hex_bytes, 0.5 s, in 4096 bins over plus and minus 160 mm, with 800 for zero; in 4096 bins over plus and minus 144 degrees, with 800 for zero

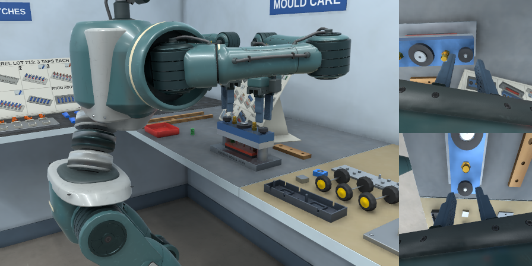R 184 248 1064, 0 100 0, 68 0 73, 34. L 88 246 1213, 0 100 1, -30 -1 95, 35. Base. Camera 1178, 0 27 96, 100 2 0

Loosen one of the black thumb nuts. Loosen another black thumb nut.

7FA7FE93F8008007F9AFB7FC7FD948800800800AE7800800800
